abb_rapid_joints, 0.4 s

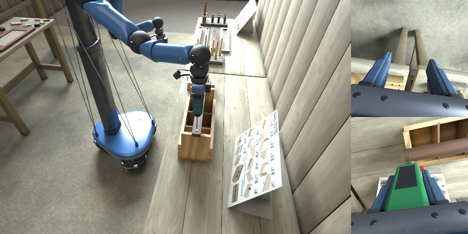R joints 32 66 40 0 -103 -32, 646 -565 376, 4 -2 -100, 0 100 -2, 46. L joints 5 -21 131 0 -103 -5, 321 241 160, 12 1 -99, 0 100 1, 65. Torso joints 756. Base. Camera 674 -1278 993, -12 71 -69, 99 17 -1
T_ROB_R: MoveAbsJ [31.9,65.8,39.9,0.4,-103.5,-32.1], vmax, fine, tool0;
T_ROB_R: g_MoveTo 46.1;
T_ROB_L: MoveAbsJ [5.0,-20.7,130.6,-0.3,-103.0,-5.0], vmax, fine, tool0;
T_ROB_L: g_MoveTo 65.3;
Set_torso [755.9];
Set_base [0.0,0.0,0.0];

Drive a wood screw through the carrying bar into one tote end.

T_ROB_R: MoveAbsJ [32.0,66.6,34.4,0.6,-99.5,-31.5], vmax, fine, tool0;
T_ROB_R: g_MoveTo 36.2;
T_ROB_L: MoveAbsJ [4.1,-20.0,130.3,-0.6,-103.5,-4.1], vmax, fine, tool0;
Set_torso [754.9];
Set_base [-0.1,0.0,0.0];
